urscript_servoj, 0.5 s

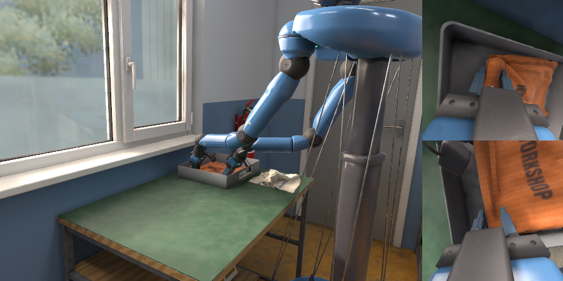R joints -47 19 69 -16 -57 34, 517 173 48, 51 21 -83, 32 -95 -4, 34. L joints 7 29 53 16 -54 10, 707 240 44, 50 -17 -85, 30 -89 35, 34. Torso joints 750. Base. Camera -673 1166 546, 79 -59 -20, -59 -80 2
servoj([-0.8146, 0.3314, 1.1995, -0.2749, -1.0002, 0.5888]) # right
rq_move(163) # right
servoj([0.1199, 0.5122, 0.9169, 0.2857, -0.9401, 0.1688]) # left
rq_move(163) # left
set_torso([0.750])
set_base([0.000, 0.000, 0.0000])

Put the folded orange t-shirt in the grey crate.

servoj([-0.8161, 0.3240, 1.2055, -0.2321, -0.9651, 0.5998]) # right
servoj([0.1198, 0.5014, 0.9489, 0.2224, -0.9641, 0.1853]) # left
set_base([0.000, 0.000, -0.0004])
